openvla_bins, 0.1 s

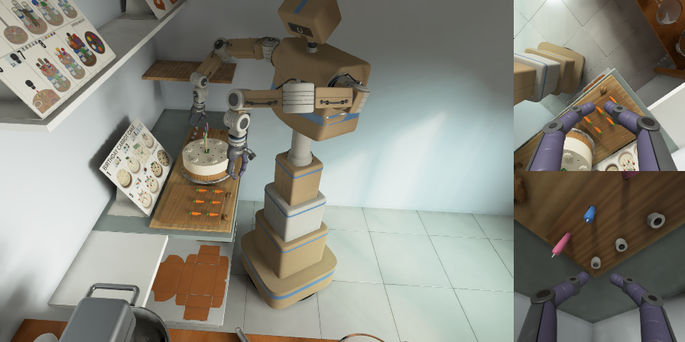R -363 -289 1909, -25 58 78, -74 40 -54, 29, tips 0 -23 146, 0 22 147. L -73 14 1221, -2 79 62, -66 45 -60, 12, tips 0 15 146, 0 -14 147. Base. Camera 1893, 3 -78 -62

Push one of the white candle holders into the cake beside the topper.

128 133 134 128 128 128 39 128 130 128 128 125 127 128 128 128 128 128 128 23 128 128 128 128 128 128 128 128 128
